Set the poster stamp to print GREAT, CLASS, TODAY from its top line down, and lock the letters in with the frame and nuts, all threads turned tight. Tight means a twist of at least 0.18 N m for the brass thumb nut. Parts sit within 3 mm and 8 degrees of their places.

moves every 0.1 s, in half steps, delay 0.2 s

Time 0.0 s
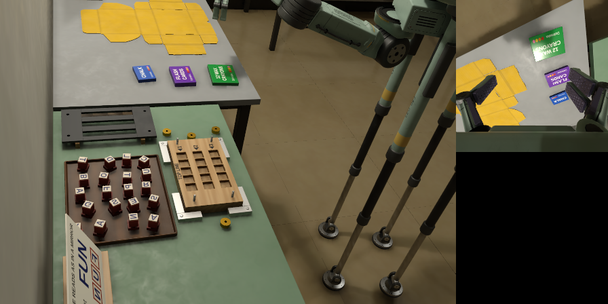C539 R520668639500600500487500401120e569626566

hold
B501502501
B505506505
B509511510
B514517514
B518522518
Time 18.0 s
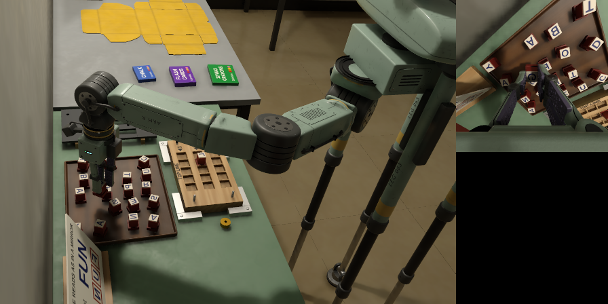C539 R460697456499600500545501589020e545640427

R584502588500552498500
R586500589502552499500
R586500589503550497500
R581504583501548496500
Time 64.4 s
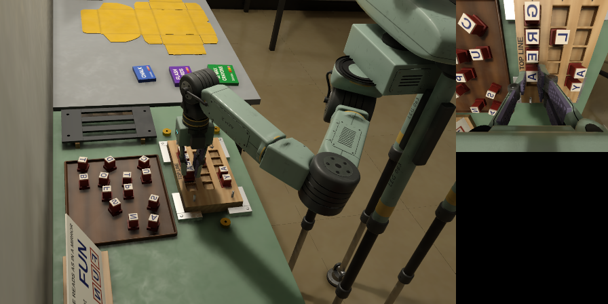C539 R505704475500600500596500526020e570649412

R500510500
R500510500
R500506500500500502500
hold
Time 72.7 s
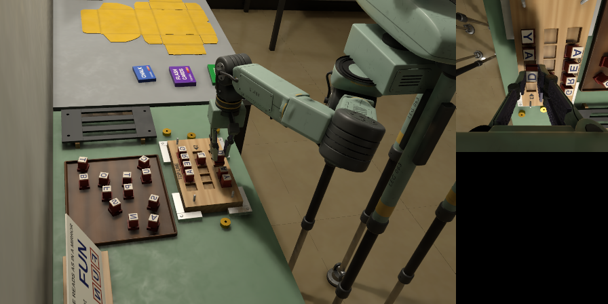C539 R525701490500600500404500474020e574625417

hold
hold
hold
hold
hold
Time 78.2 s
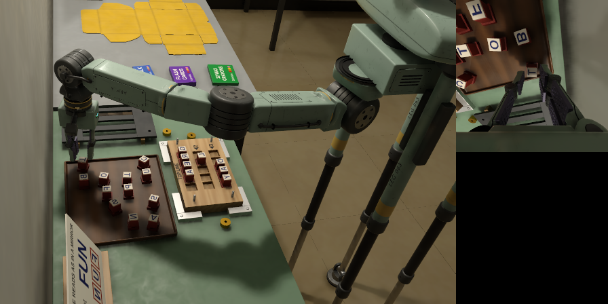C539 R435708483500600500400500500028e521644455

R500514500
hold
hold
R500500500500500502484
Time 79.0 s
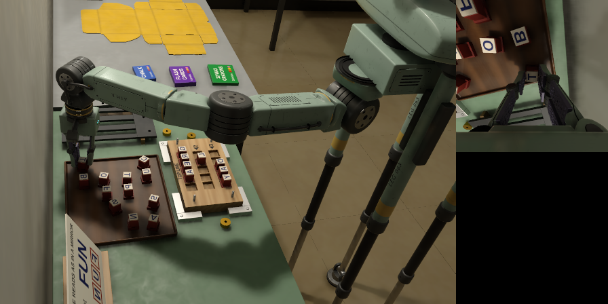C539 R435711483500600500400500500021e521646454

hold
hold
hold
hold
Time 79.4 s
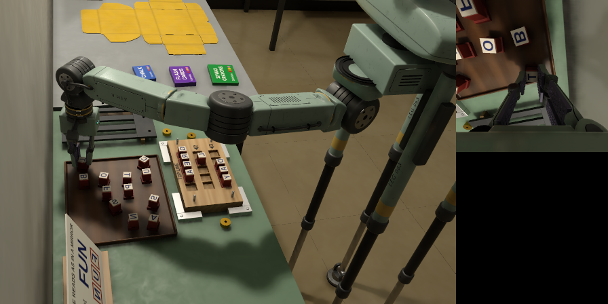C539 R435711483500600500400500500020e521646454

hold
R500486500
R502470499500502500500
R511448497500512500500
R524436495500526498500
R541438493500544498500
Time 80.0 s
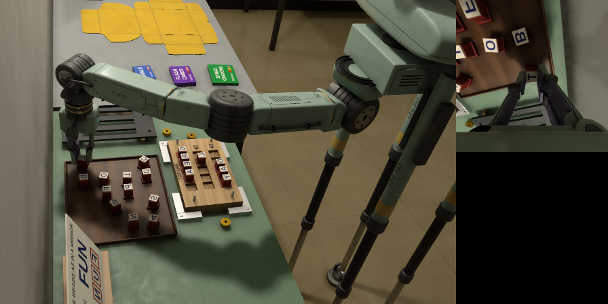C539 R436705482499600500400499504020e522643453

R554452488500560500500
R563470486500572500500
R565486485500576498500
R565496485500578498500
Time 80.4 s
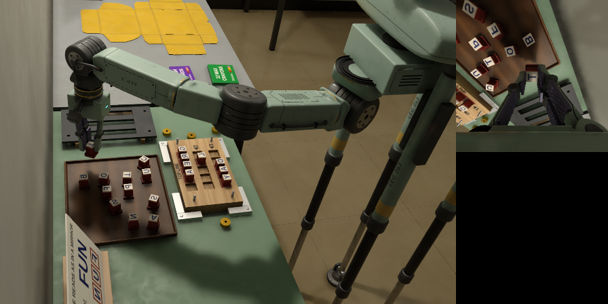C539 R447694480499600500410499545020e530636444

R567502485500578498500
R567502485500578498500
R567502485499578498500
R567502485499578498500e545514457
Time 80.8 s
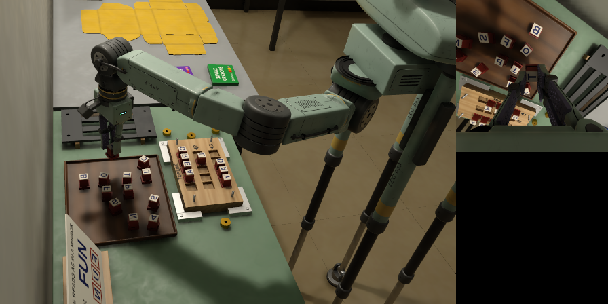C539 R460693477499600500444499583020e541636432

R569502486500580498500
R569500486500580498500
R569500486500580498500
R567502485500578498500
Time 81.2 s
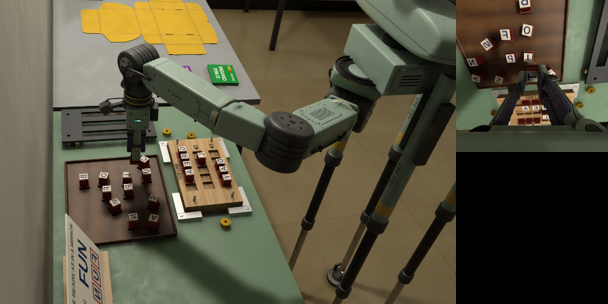C539 R474693474499600500499500600020e551638423

R565502485500578498500
R567500485500578498500
R567500485500578498500
R563500486499572498500
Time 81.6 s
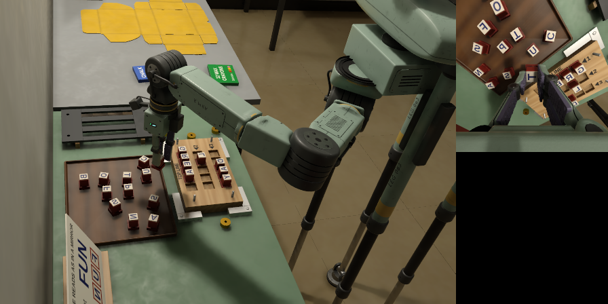C539 R491693471499600500562500579020e563641416

R559504487499568498500
R548514489500556498500
R537524492500544498500
R524532495500528498500
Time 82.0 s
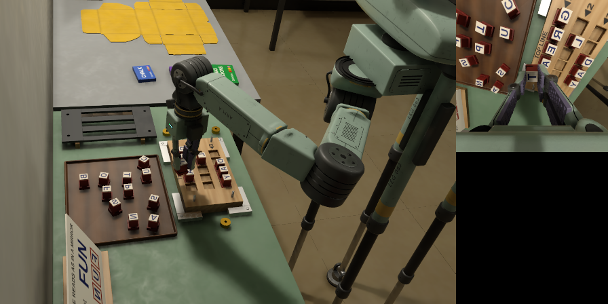C539 R504694468499600500592501540020e573645411

R513536497500514500500
R504528499500506500500
R500516500
R500506500
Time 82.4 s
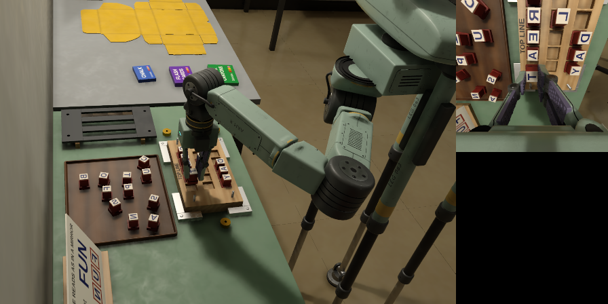C539 R507701468500600500596500526020e576650410

R500502500
hold
hold
hold
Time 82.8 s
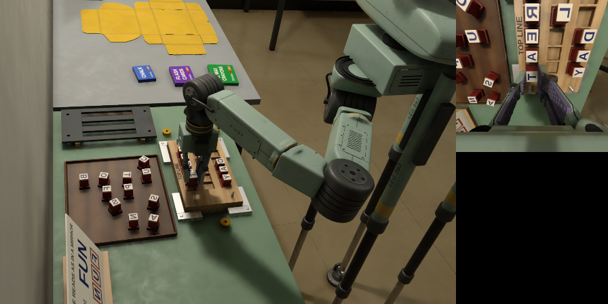C539 R507702468500600500596500526020e576650410

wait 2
R500502500
R500508502
R500510502
R500512500
R500512500
R500512500e500516498
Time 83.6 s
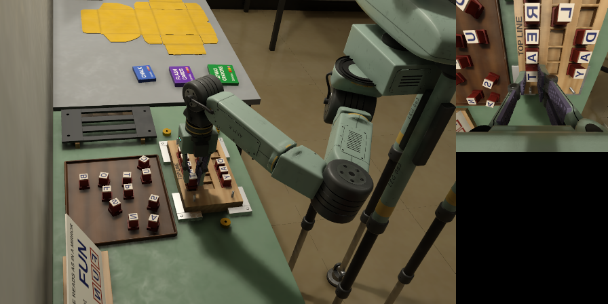C539 R507704468500600500596500526020e576651410

R500510500e500512498
R500508500
R500506500
hold
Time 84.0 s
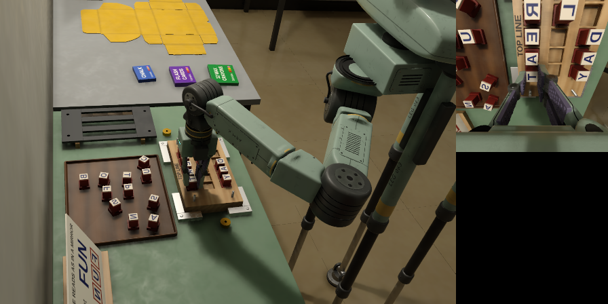C539 R507706468500600500596500526020e576653410

hold
R500500500500500500510
R500500500500500500508
hold
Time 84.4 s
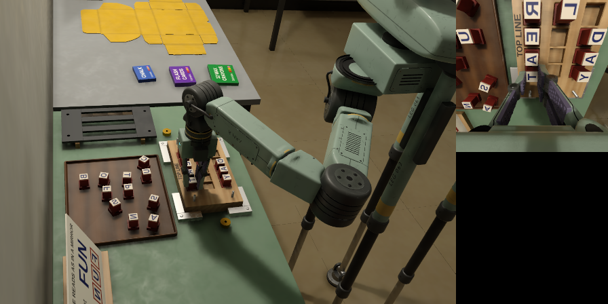C539 R507707468500600500596500526021e576653410

hold
hold
hold
R500488500
R498474500500498500500
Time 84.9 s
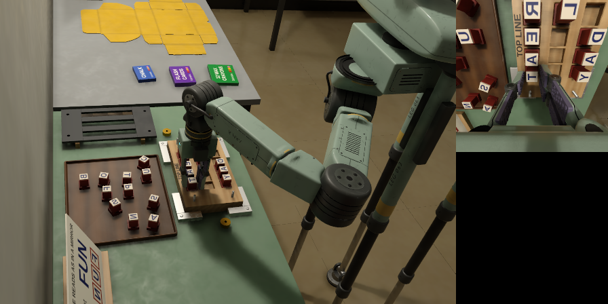C539 R507707468500600500596500526028e576653410

R495464503500496500500
R487464509500492500500
R471476520500480500500
R454490530500468500500
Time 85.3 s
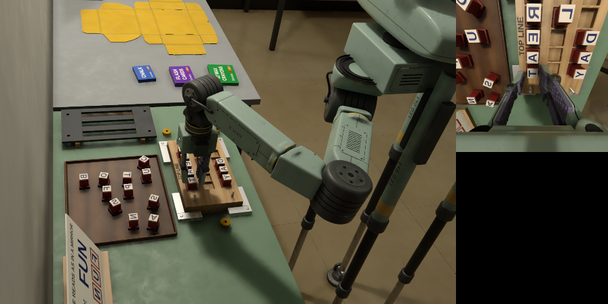C539 R506701468500600500596500529028e574649411

R435498540500458500500
R420500549500448500500
R417504554500444500500
R420510551500446502500
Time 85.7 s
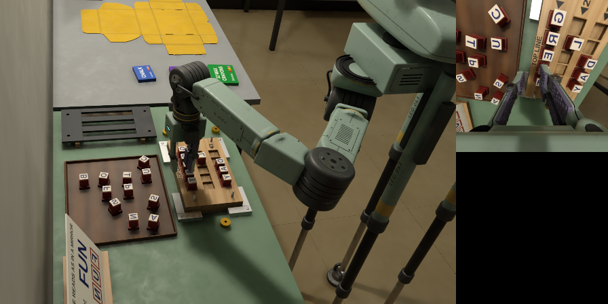C539 R495698475500600500585500552028e559646417

R430520543500452502500
R445526534500462502500
R463522524500476502500
R478514515501486502500
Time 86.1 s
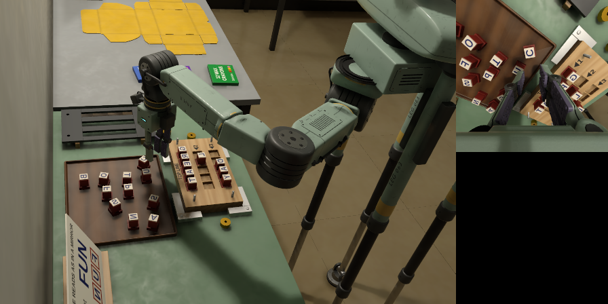C539 R477702486501600500557500582028e545645427

R490508506501492502500
hold
hold
hold
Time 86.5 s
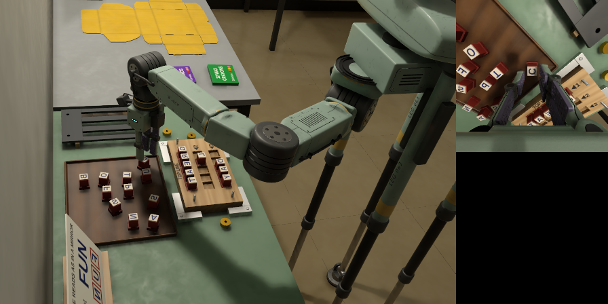C539 R474704488500600500551500586028e542646428

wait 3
R500508500
R502516500
R502524500500502500500
R500526500
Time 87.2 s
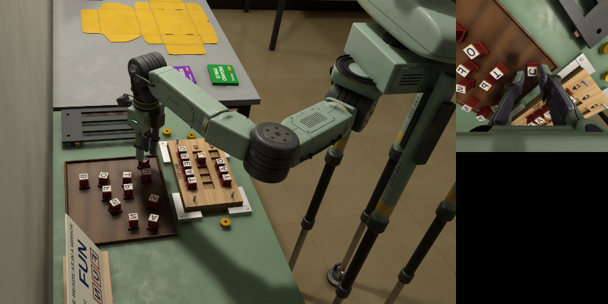C539 R475706488500600500551500586028e542647428

R500522500
R500514500
hold
hold
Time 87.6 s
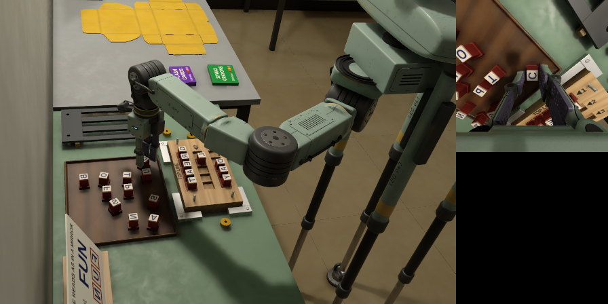C539 R475711488500600500552500585028e542649428

R500500500500500500484
hold
hold
hold
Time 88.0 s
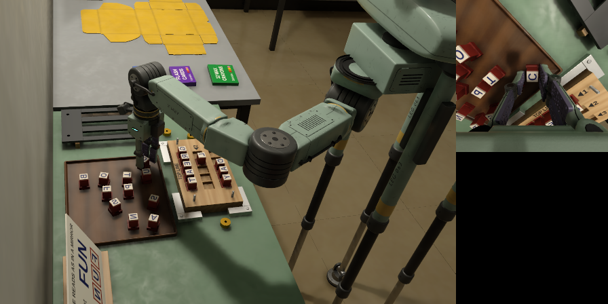C539 R475711488500600500552500585021e542649428

hold
hold
hold
hold
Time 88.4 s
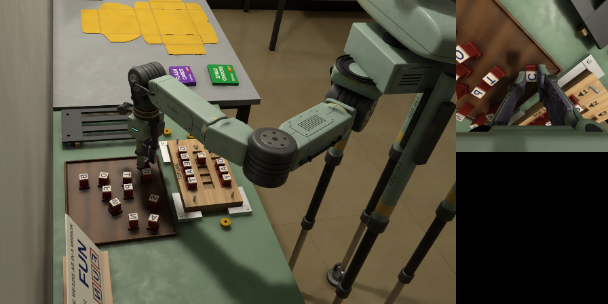C539 R475711488500600500552500585020e542649428

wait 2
R500486500500498500490
R502470500500496500500
R508450502500488500500
R515436506500474500500e503472503
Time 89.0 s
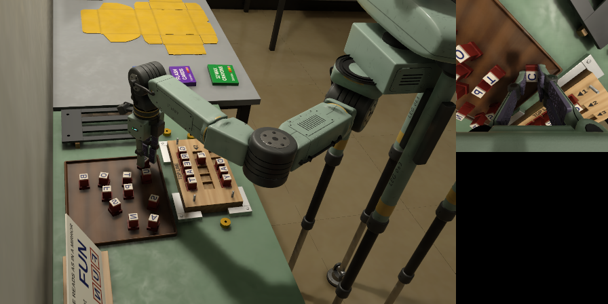C539 R475707488500600500551500586020e542647428

R522438510500456500500
R530454511500440498500
R536470515500428498500
R539486516500424500500
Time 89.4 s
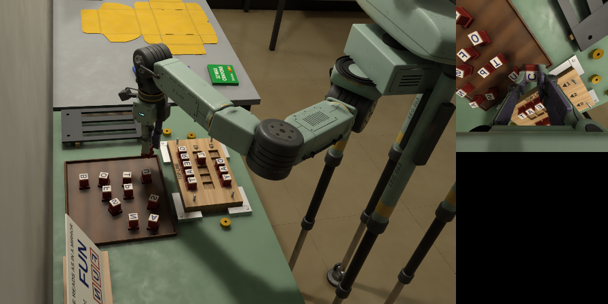C539 R479695490500600500522500598020e545641428

R541496516500422500500
R541500516500420498500
R539502516500420498500
R539500516500418500500
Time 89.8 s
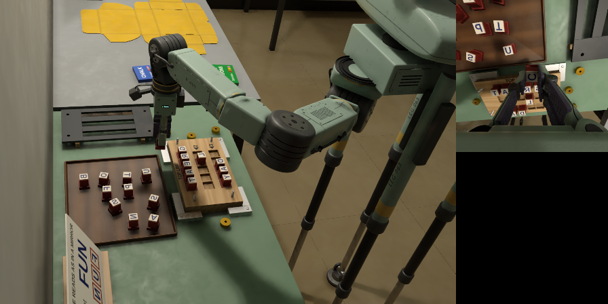C539 R488693493500600500465500594020e548635426

R539500516500422500500
R541500516502420500500
R541500516502420500500e517480496
R540500514500422498500e508506492
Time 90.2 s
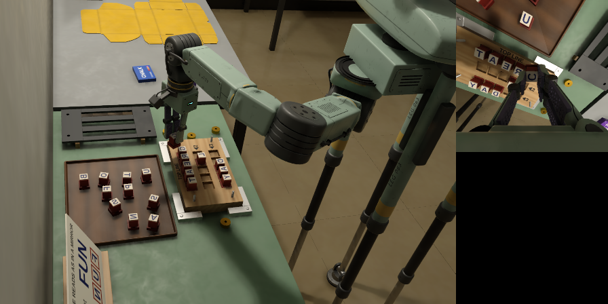C539 R497694497500600500418500557020e553628426

R539500516500422498500e506508491
R537502515500424500500e511488497
R532512512500436500500
R524524510500448498500
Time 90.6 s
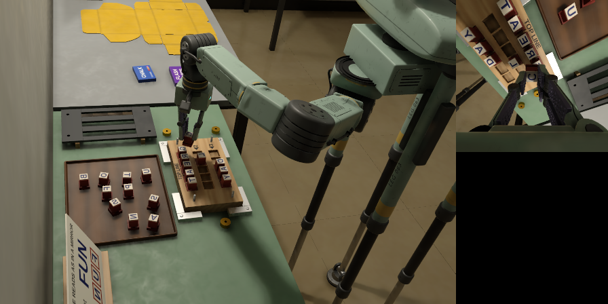C539 R505694500500600500400500503020e555627425

R517532506502464499500
R511534505500480500500
R506526501500490500500
R500516500
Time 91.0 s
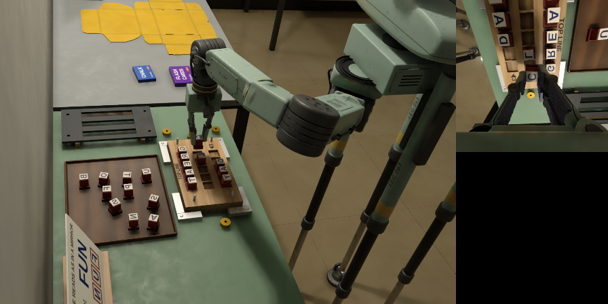C539 R509699502500600500403500476020e555626425

R500508500
hold
hold
hold
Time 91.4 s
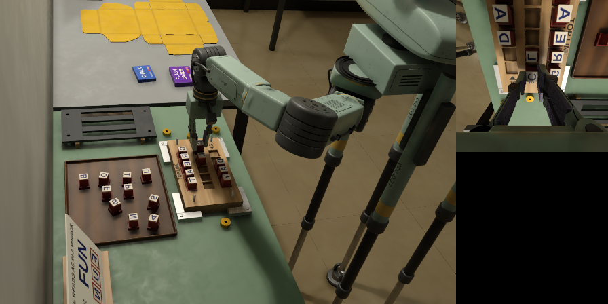C539 R510702502500600500404500473020e555626425

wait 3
R500502500
R500508500
R500512502
R500512502
R500510500
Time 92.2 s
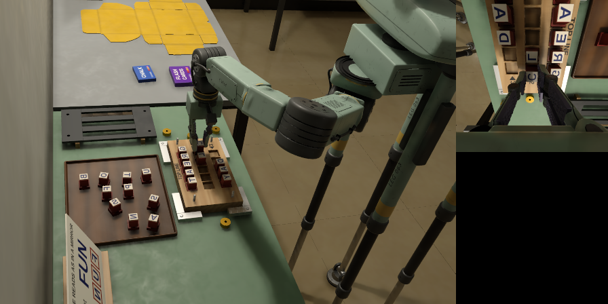C539 R510703502500600500404500473020e554627425

R500510498
R500510500
R500510500
hold
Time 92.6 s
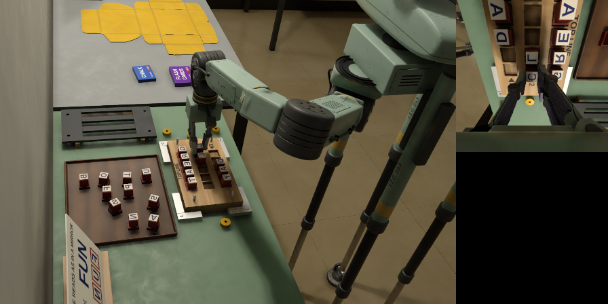C539 R510706502500600500404500473020e554628425

hold
hold
R500500500500500500510
R500500500500500500508
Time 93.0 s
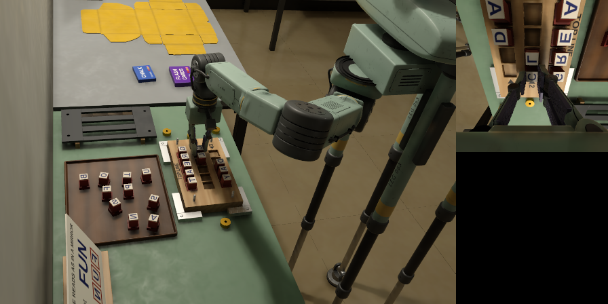C539 R510707502500600500404500473020e554628425

hold
hold
hold
hold
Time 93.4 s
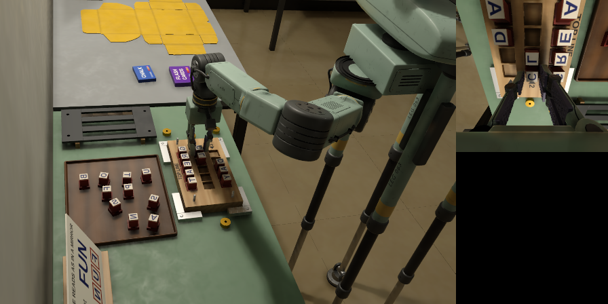C539 R510707502500600500404500473028e554628425

R500488500
R498474500
R493464496500502500500
R485464492
R467476482500504500500
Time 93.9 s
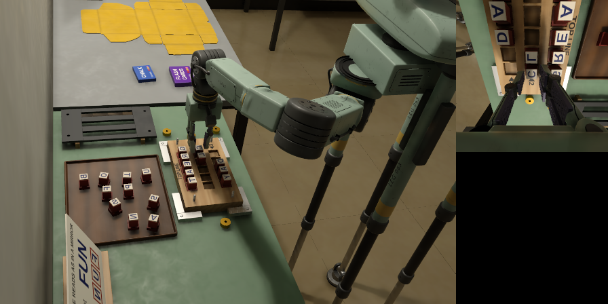C539 R509702502500600500404500474028e555626425

R446490468500508500500e495514497
R424496457500512500500e486526499
R411500450500514500500
R402500446500514502500
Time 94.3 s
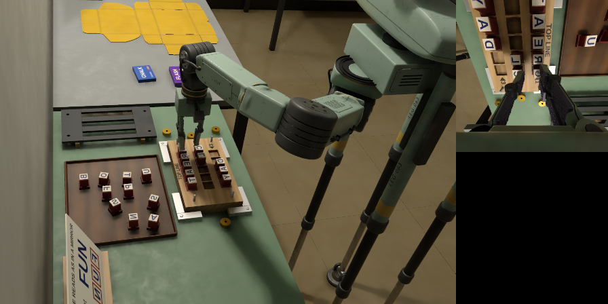C539 R498698496500600500402500479028e554628425

R400500445500514502500
R403500444498514501500
R403502444498514501500
R402506446500516502500
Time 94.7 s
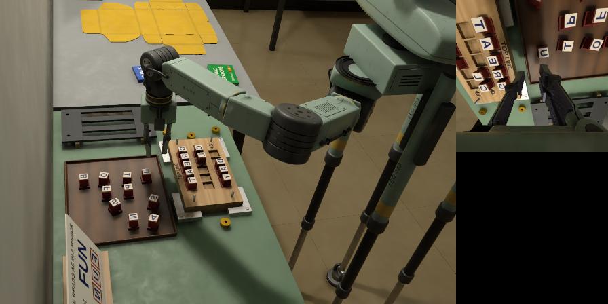C539 R474698482501600500400501491028e548633428

R409510449500514502500
R422518457500512502500
R437526464500510502500
R456522477
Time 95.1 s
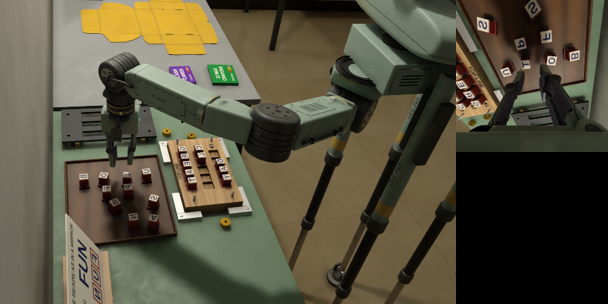C539 R458701472501600501400501500028e539638433

R475514486497504503500
R487506493
R496502499500500502500
hold
